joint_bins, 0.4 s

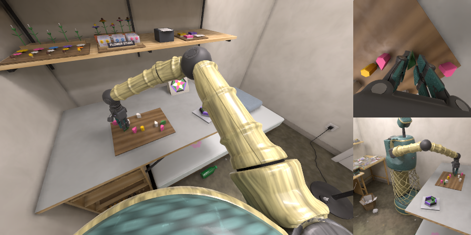R joints 108 -2 59 82 -66 -63 -64, 726 240 54, 1 1 -100, 68 74 1, 20. Torso joints 581. Base. Head -10 44. Camera 131 -15 653, 71 -13 -70, -18 -98 0

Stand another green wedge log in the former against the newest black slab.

128 128 128 127 129 127 127 21 128 128 128 128 128 128
